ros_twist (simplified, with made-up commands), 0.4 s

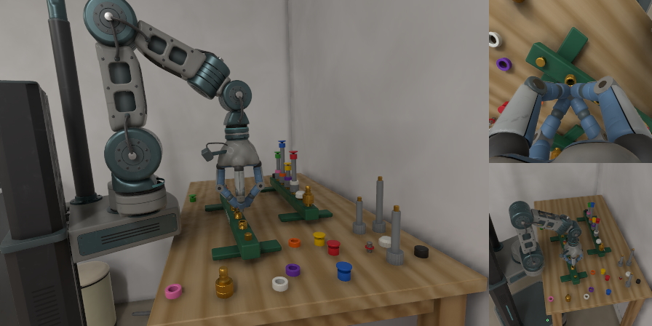R 271 -234 945, 0 0 -100, 52 85 0, 5, tips 0 -12 155, 13 0 155, 0 12 154, -11 0 155. Base. Camera -65 -806 1150, 52 84 -16, 85 -53 -6

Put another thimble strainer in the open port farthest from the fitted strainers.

twist: {linear: {x: -0.002, y: -0.002, z: -0.053}, angular: {x: 0.00, y: 0.00, z: 0.00}}
gripper: {position: 0.000}
thumb: {thumb_x: 0.000, thumb_y: -0.003, thumb_z: 0.002}
index: {index_x: -0.001, index_y: 0.000, index_z: -0.003}
middle: {middle_x: 0.000, middle_y: 0.000, middle_z: -0.003}
ring: {ring_x: 0.002, ring_y: 0.000, ring_z: -0.003}
cmd_vel: {linear: {x: 0.000, y: 0.000}, angular: {z: 0.000}}
